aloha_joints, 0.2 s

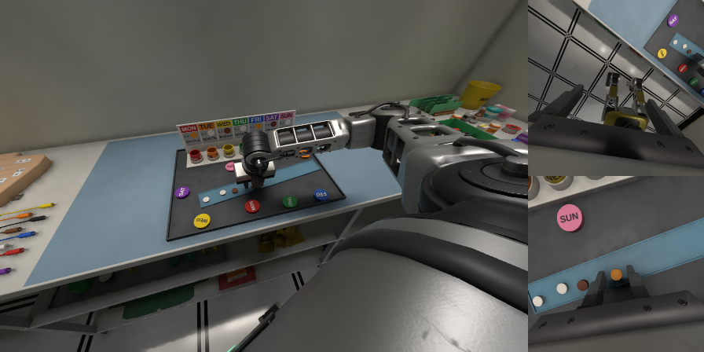R joints 64 57 -83 117 -130 80 -96, 437 -251 26, 32 -13 -94, -36 -93 0, 37. L joints 145 43 -104 113 -44 98 -112, 305 154 373, 0 0 -100, 0 -100 0, 110. Torso joints 407. Base. Head -37 46. Camera 105 -48 461, 56 -42 -72, -60 -80 0
[2.528, 0.752, -1.809, 1.967, -0.774, 1.715, -1.951, 1.00, 1.117, 0.999, -1.452, 2.037, -2.263, 1.401, -1.672, 0.34, 0.407, 0.000, 0.000, 0.000, -0.640, 0.800]

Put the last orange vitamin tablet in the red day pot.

[2.528, 0.752, -1.809, 1.967, -0.774, 1.715, -1.951, 1.00, 1.117, 0.999, -1.452, 2.037, -2.262, 1.401, -1.672, 0.15, 0.407, 0.000, 0.000, 0.000, -0.638, 0.799]
